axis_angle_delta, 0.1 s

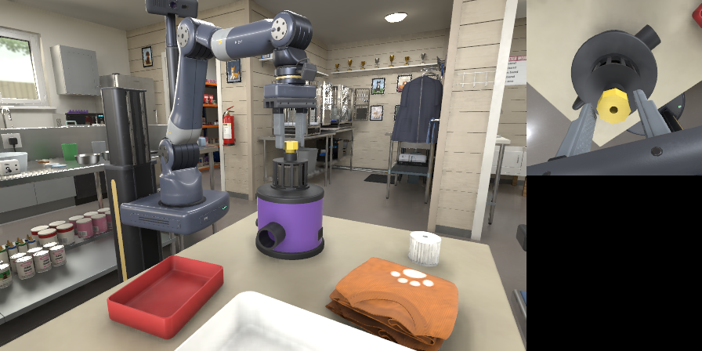R 508 -181 241, 0 1 -100, -54 -84 0, 46. Base. Camera 690 -787 299, -37 91 -21, 93 37 -1

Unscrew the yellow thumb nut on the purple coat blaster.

position: 0.1 0.0 -0.2; rotation: -0.03 0.03 -1.00 7.0
base: 0.0 0.0 0.0
